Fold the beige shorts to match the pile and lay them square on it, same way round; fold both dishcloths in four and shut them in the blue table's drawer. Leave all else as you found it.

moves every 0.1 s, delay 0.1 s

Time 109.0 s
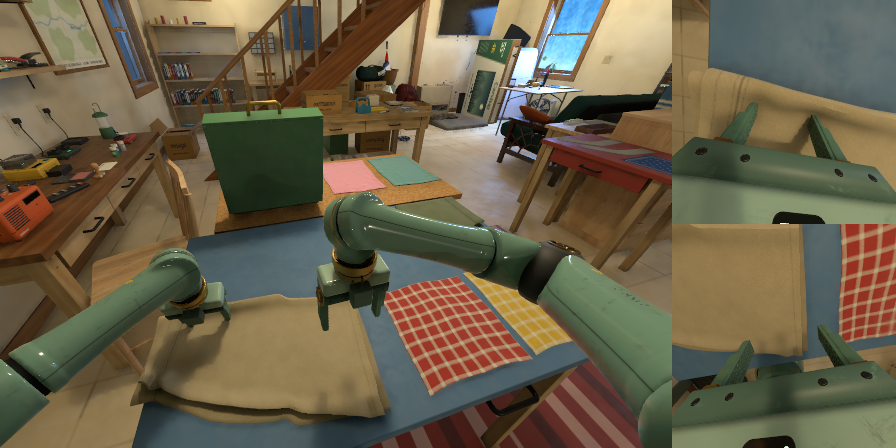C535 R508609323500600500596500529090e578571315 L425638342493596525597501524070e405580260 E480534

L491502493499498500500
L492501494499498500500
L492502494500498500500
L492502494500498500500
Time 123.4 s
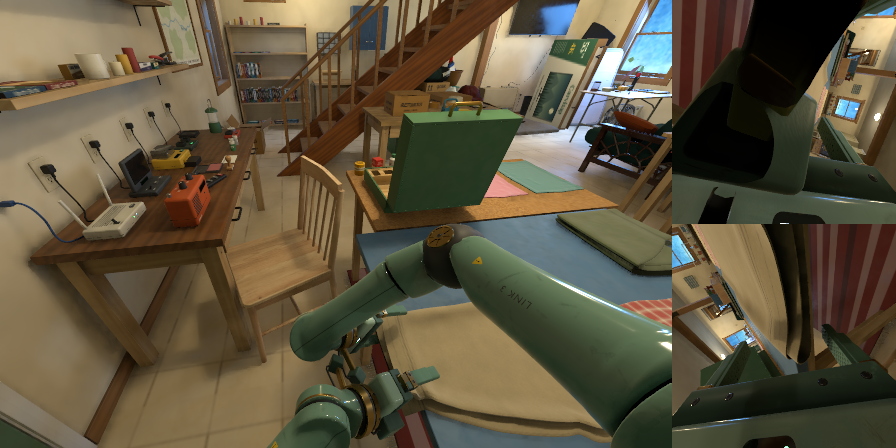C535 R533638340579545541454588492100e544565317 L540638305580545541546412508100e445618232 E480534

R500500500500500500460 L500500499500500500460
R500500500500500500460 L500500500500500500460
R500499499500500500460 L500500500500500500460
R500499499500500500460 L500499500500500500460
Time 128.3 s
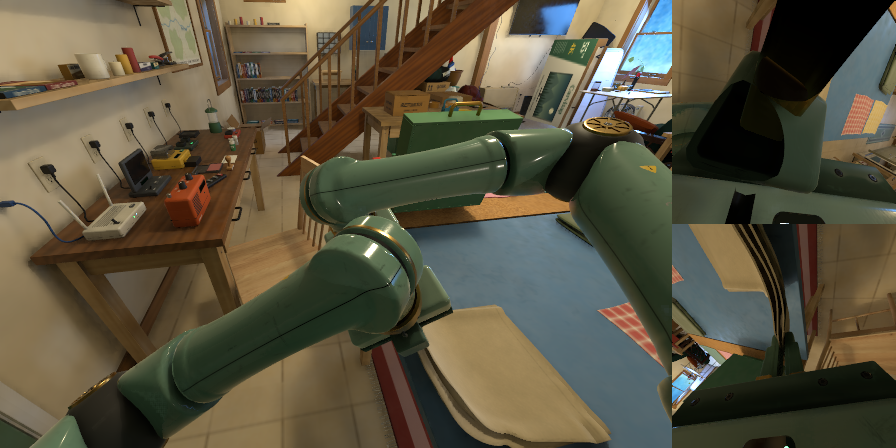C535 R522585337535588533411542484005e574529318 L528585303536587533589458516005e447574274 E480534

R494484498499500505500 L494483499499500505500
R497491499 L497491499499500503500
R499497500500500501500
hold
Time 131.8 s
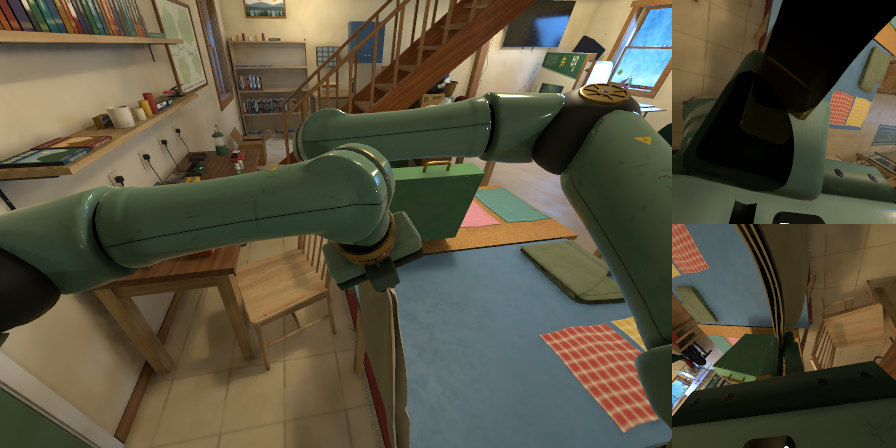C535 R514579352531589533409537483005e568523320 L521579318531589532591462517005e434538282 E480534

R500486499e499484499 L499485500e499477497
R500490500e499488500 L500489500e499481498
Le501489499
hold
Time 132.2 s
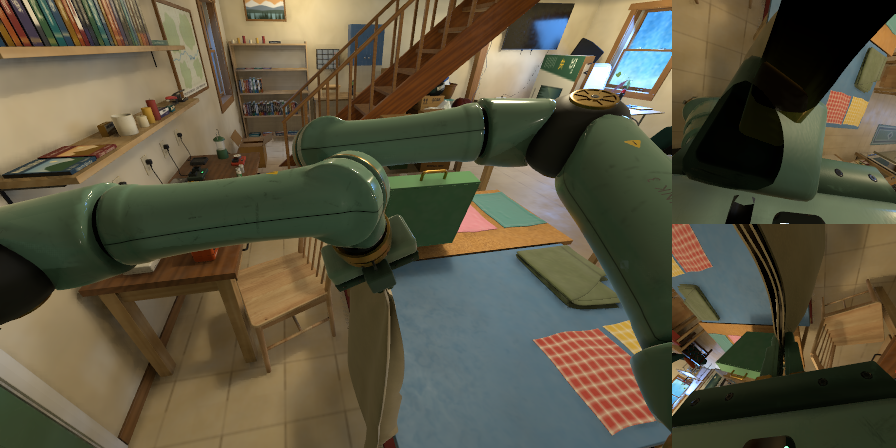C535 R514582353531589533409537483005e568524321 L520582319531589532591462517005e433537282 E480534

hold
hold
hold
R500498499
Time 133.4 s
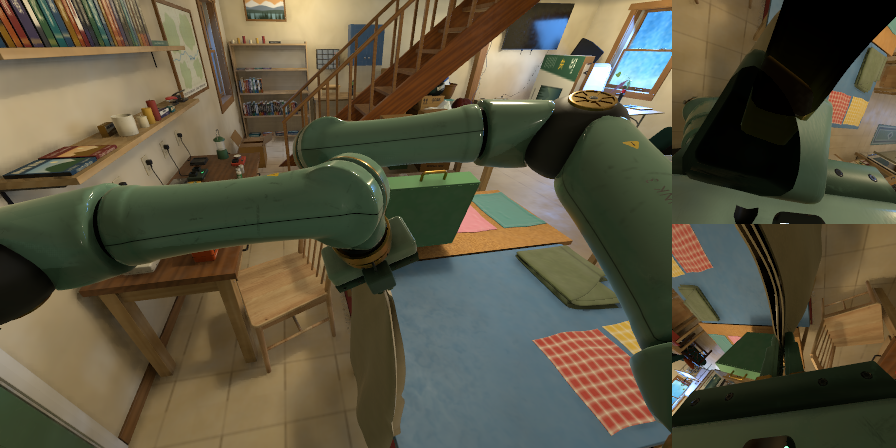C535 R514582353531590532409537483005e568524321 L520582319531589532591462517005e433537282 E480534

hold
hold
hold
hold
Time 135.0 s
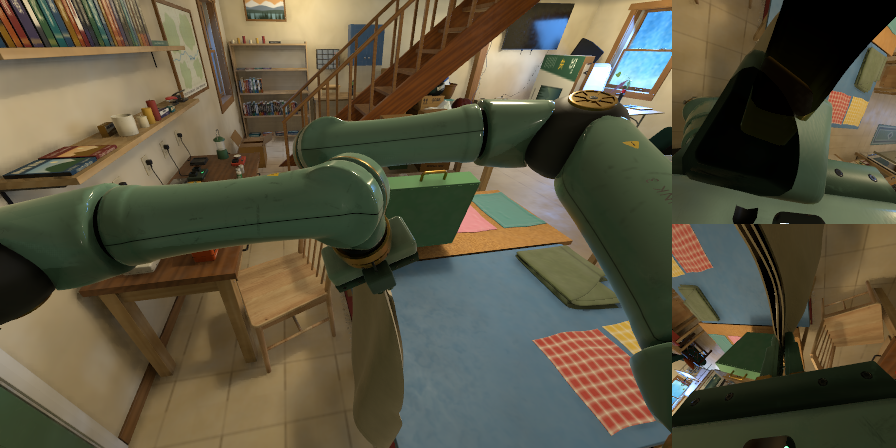C535 R514582353531590532409537483005e568524321 L520582319531589532591462517005e433537282 E480534

hold
hold
hold
hold
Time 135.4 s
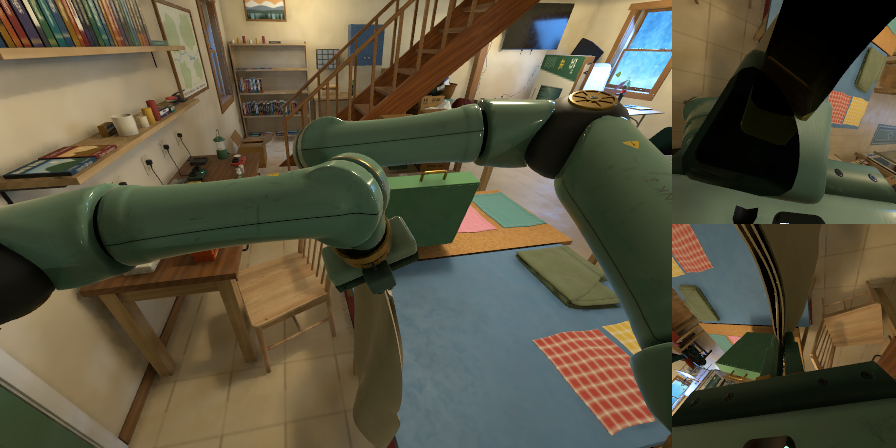C535 R514582353531590532409537483005e568524321 L520582319531589532591462517005e433537282 E480534

hold
hold
hold
hold
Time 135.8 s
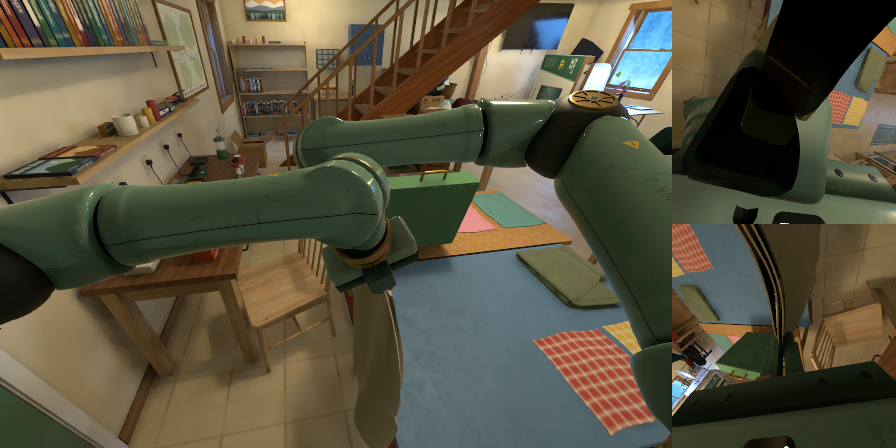C535 R514582353531590532409537483005e568524321 L520582319531589532591462517005e433537282 E480534

hold
hold
hold
hold
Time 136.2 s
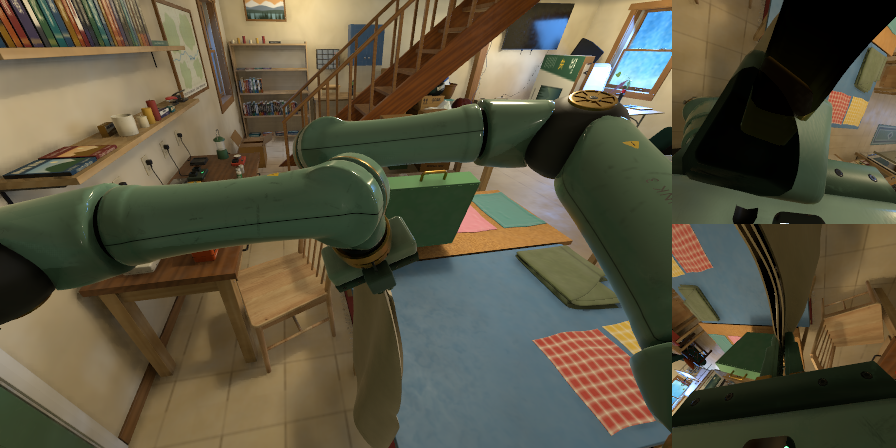C535 R514582353531590532409537483005e568524321 L520582319531589532591462517005e433537282 E480534

hold
hold
hold
R500492499500501501500 L499492499500501502500
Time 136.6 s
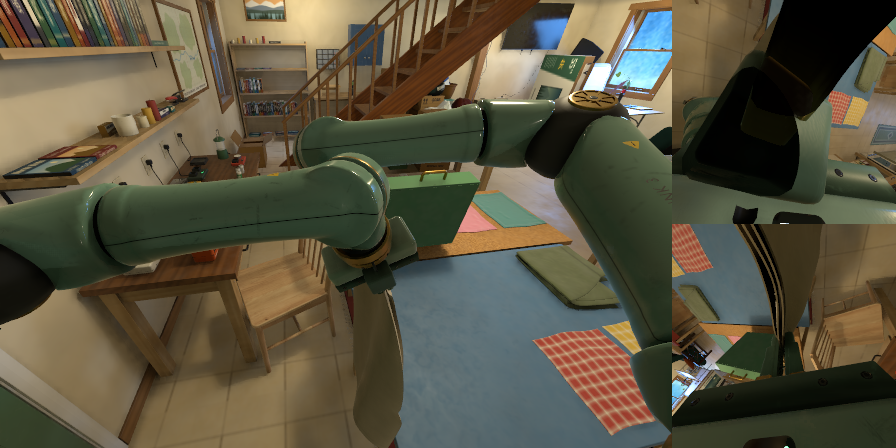C535 R514582353531590532409537483005e568524321 L520582319531589532591462517005e433537282 E480534

R499484499500502503500 L498484498500502503500
R498476498499503505500 L496476497499503505500
R497471498499505506500 L494472497499504507500
R495472497499506507500 L489472496499506508500
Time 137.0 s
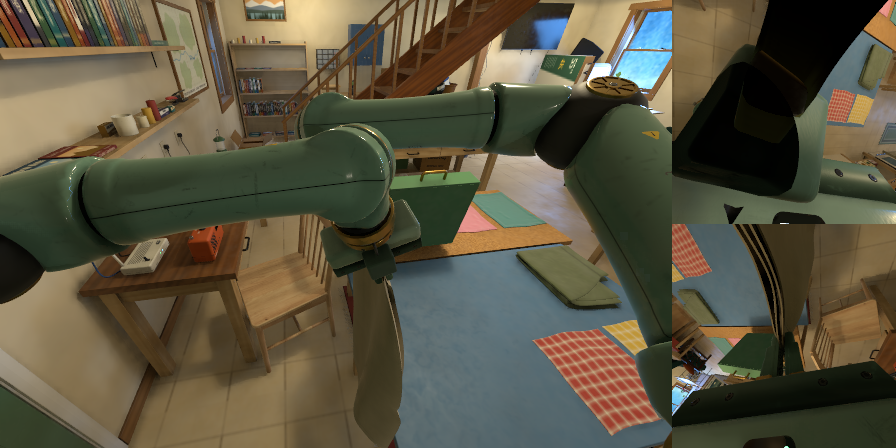C535 R513572353526592530406531487005e569519319 L519572318526592530594469513005e435529281 E480534

R494477496499507508500 L485477496499508508500
R495486497500510507500 L485486497500510507500
R496493497501513505500 L486493498501512505500
R497497496501513503500 L485496498501513504500
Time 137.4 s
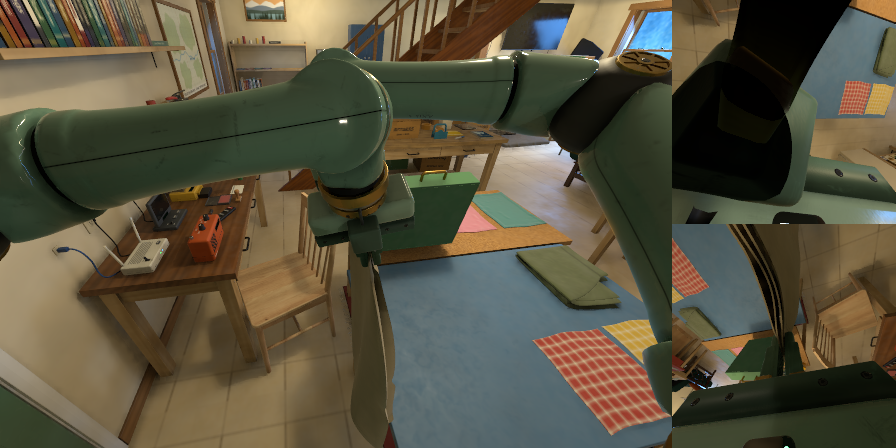C535 R511566351521594526402521502005e569515317 L512566317521594527598478498005e433525279 E480534

R496497495501513503500 L483497497500513504500
R496496494501513504500 L481497496501513505500
R497497493501513504500 L479497496501513504500
R496497492500514504500 L478497496500513504500
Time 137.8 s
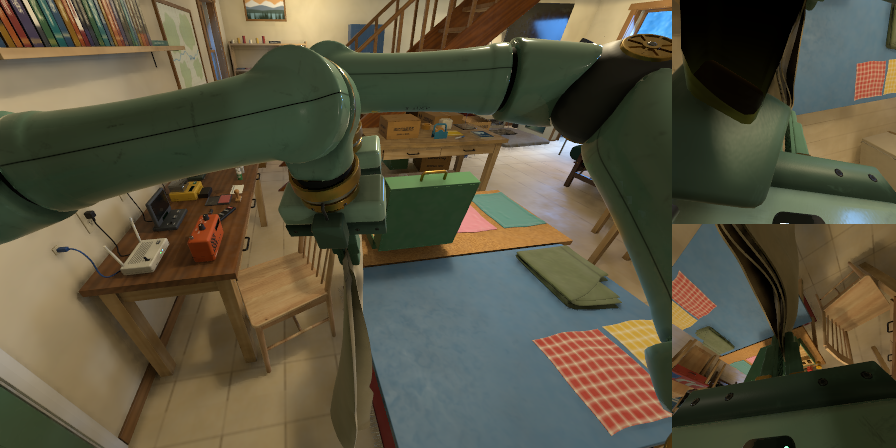C535 R510565350521595524403517519005e568512316 L505565316521595524597484481005e428526279 E480534

R495498492500514504500 L477498496500513504500
R495498492501513503500 L477498496501513504500
R496498491501513503500 L477498496501514504500
R496498491501513504500 L479498496501514504500
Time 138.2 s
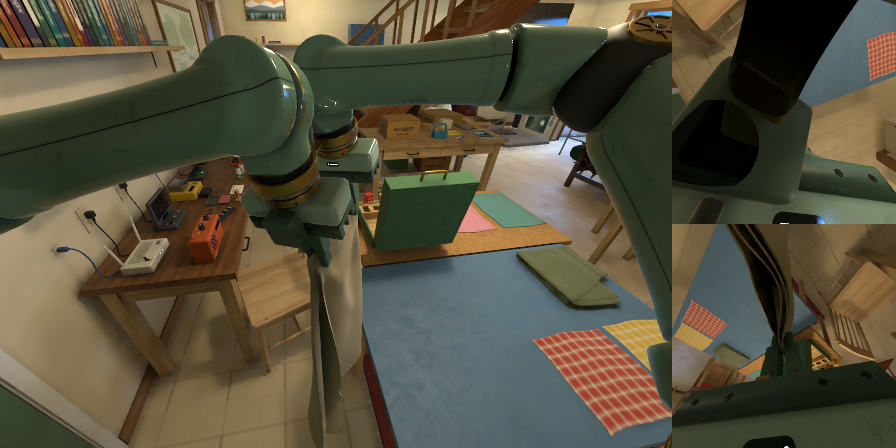C535 R508564346520596520409511541005e566509315 L494564314520596521591490459005e418528276 E480534

R495499491501513503500 L480499497501513504500e486508496
R495499491501514502500 L482500498500513503500
R495499491501514501500 L483500498501513502500
R495498490501514501500 L483499499501513501500
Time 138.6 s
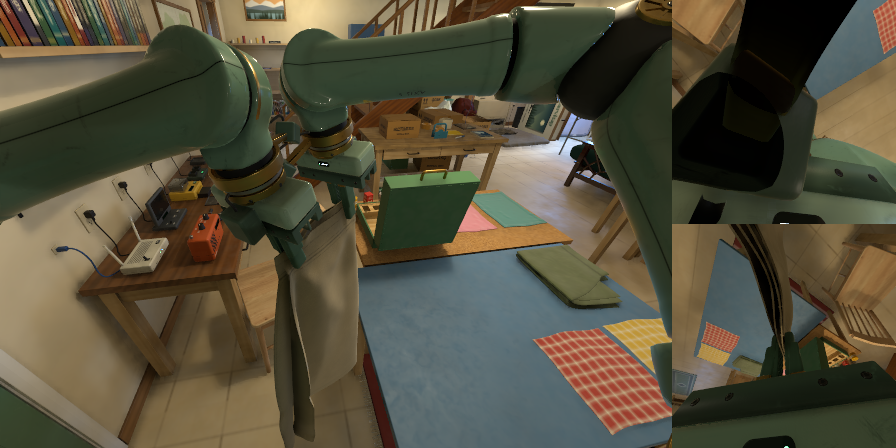C535 R505563342520596517419506559005e564505313 L486563313520596518581494441005e411531274 E480534

R495499488501514501500 L483499498501514501500
R495499488501514501500 L484499498501514501500
R495500488501514501500 L484499499501514501500
R494500487501513501500 L484499500501514501500
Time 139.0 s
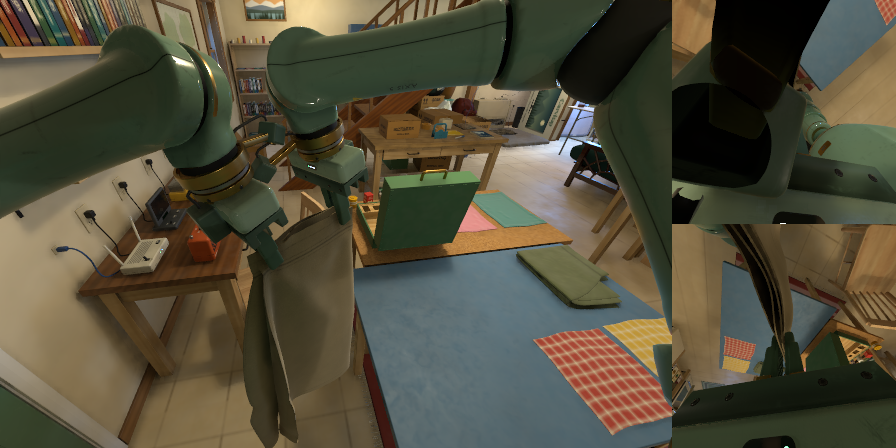C535 R503563337522596514434504575005e560501311 L478563313522596515567496425005e406535272 E480534

R494499486501513500500 L484499500501514501500
R494499486501514500500 L484499500501513501500
R493499485501514501500 L484499500501513501500
R493499485501514501500 L484500500501514502500e495510498
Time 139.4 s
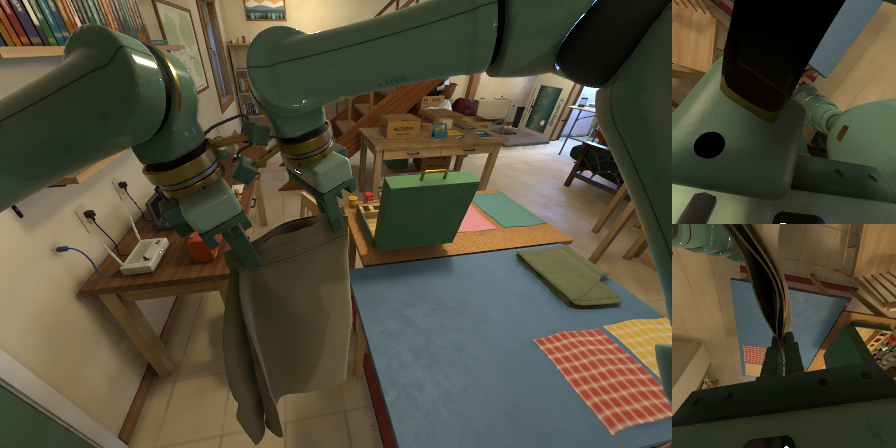C535 R500563331524596511450502587005e556497308 L471563313524596512550498413005e402538270 E480534

R493499485501513501500 L485499501501513502500e493509496
R495499488501511501500 L488499500501511501500
R497499491501508500500 L491499500501508501500
R499500494500504500500 L495500500500504500500
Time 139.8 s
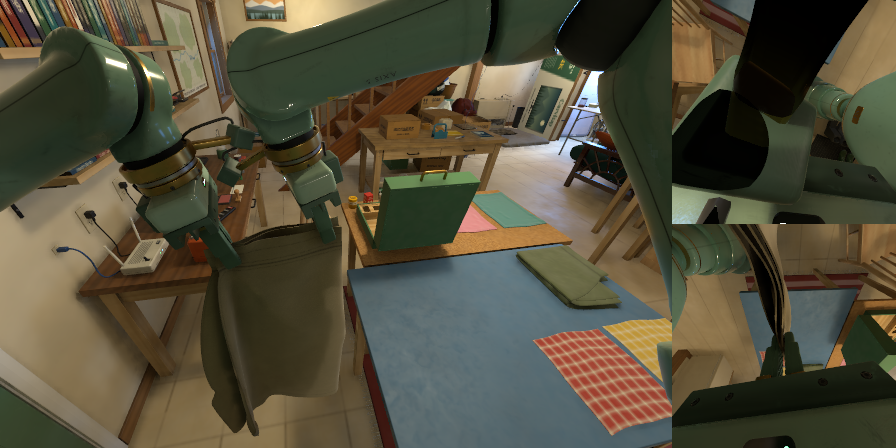C535 R498564326525596509465500594005e553495305 L465564314524597509535500406005e400542269 E480534

hold
R500499500
L501499499
hold
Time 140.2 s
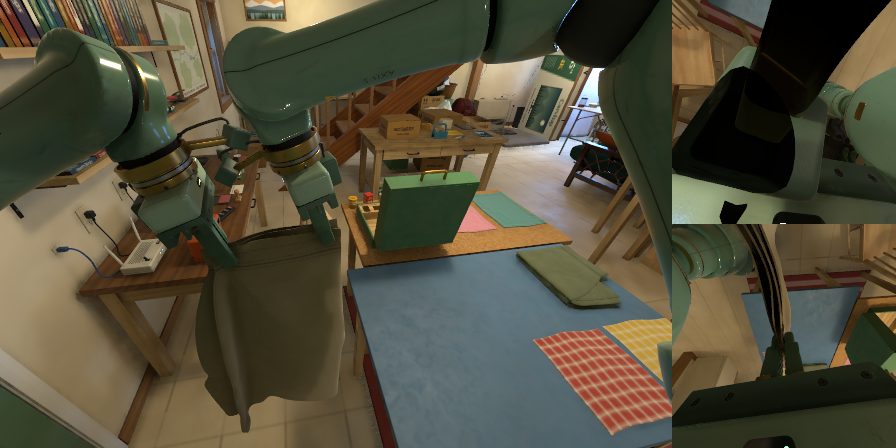C535 R497564326525597508466501594005e553495305 L465564314525597509534500406005e399542269 E480534

hold
hold
L500499499
hold
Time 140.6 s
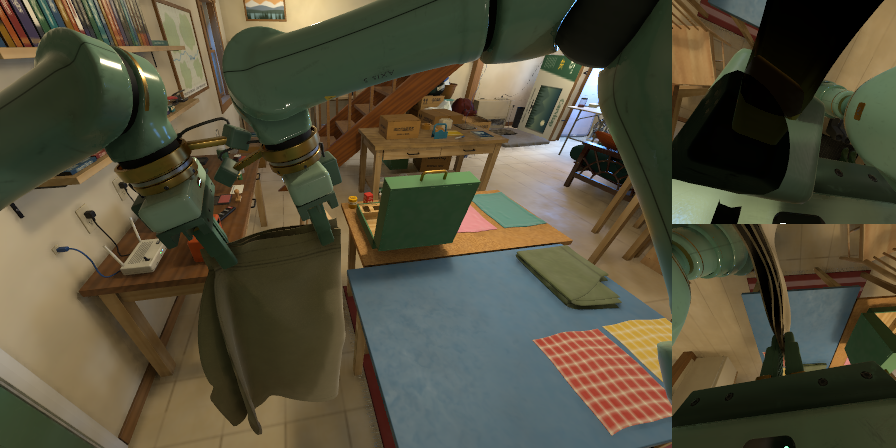C535 R497564326525597508466501594005e553495305 L465564314525597509534500406005e399542269 E480534

hold
hold
hold
hold
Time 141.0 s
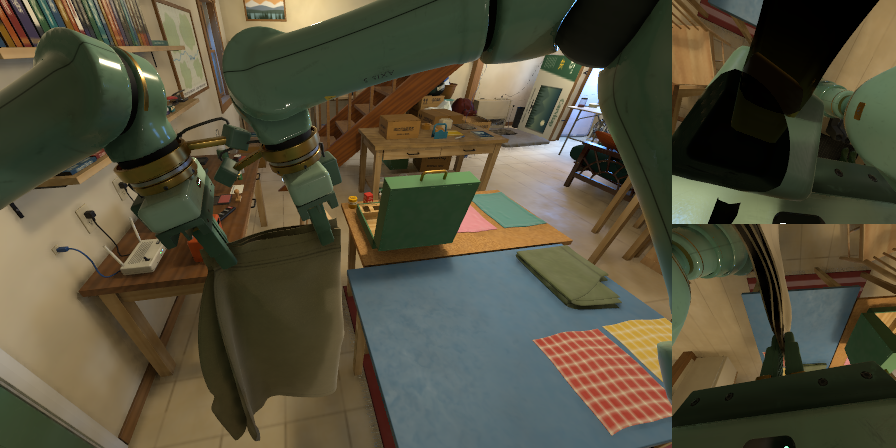C535 R497564326525597508466501594005e553495305 L465564314525597509534500406005e399542269 E480534

hold
hold
hold
hold
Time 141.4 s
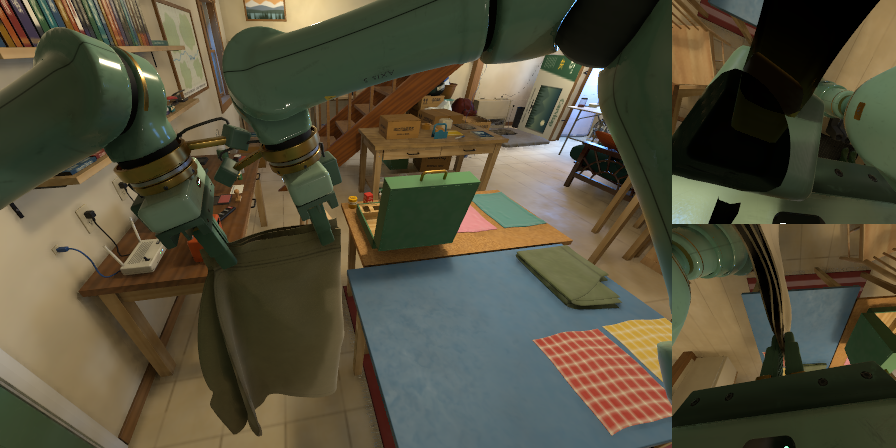C535 R497564326525597508466501594005e553495305 L465564314525597509534500406005e399542269 E480534

hold
hold
hold
hold
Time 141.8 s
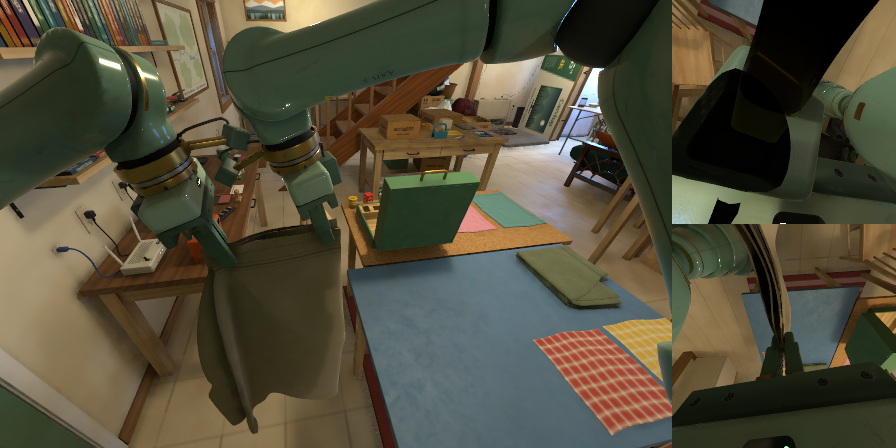C535 R497564326525597508466501594005e553495305 L465564314525597509534500406005e399542269 E480534

hold
hold
hold
hold
hold
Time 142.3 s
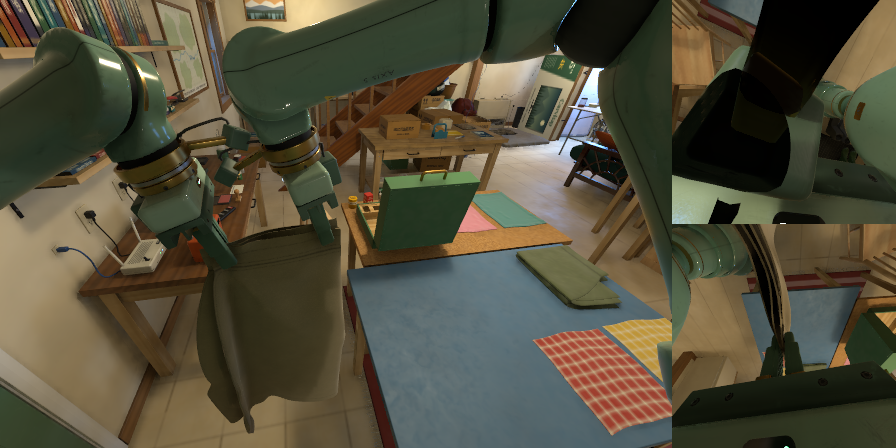C535 R497564326525597508466501594005e553495305 L465564314525597509534500406005e399542269 E480534

hold
hold
hold
hold
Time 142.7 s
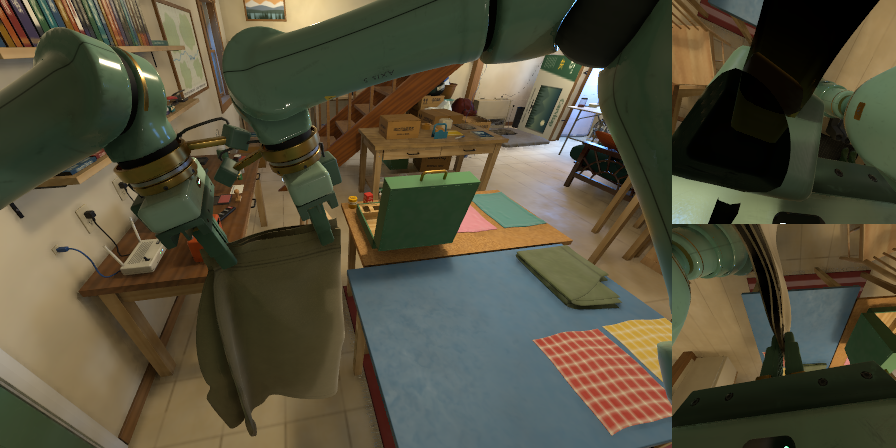C535 R497564326525597508466501594005e553495305 L465564314525597509534500406005e399542269 E480534

hold
hold
hold
hold
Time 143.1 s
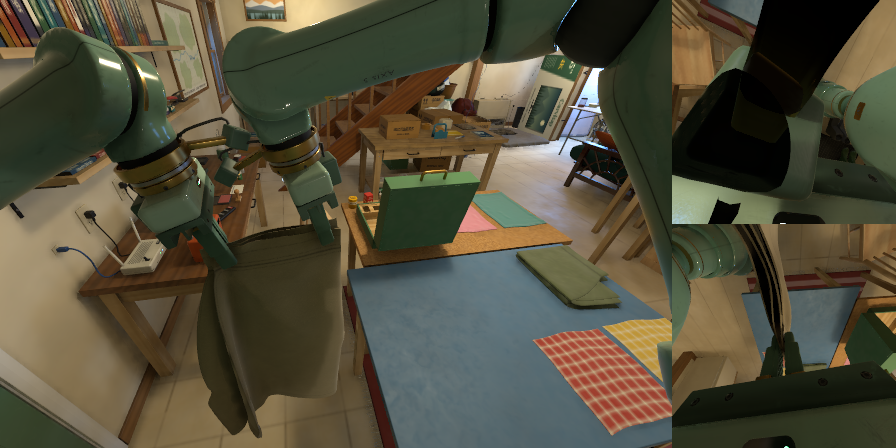C535 R497564326525597508466501594005e553495305 L465564314525597509534500406005e399542269 E480534

hold
hold
hold
hold
hold
